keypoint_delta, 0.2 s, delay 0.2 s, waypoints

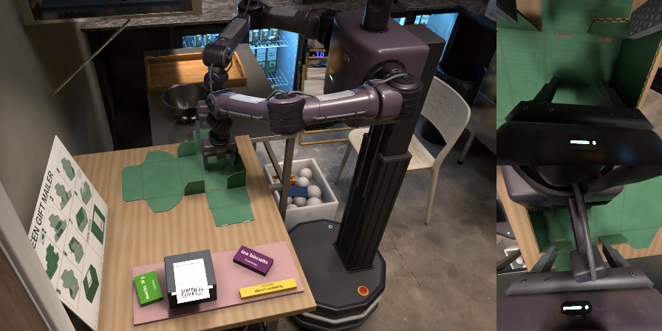R -107 866 1177, -9 99 -13, -96 -12 -24, 90. L -79 939 1096, -4 99 14, 97 0 24, 80. Base. Camera 955, 2 65 76, 100 -3 0

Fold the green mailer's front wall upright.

R502506501498502501490496498 L503496498501500499501500499 B500500500
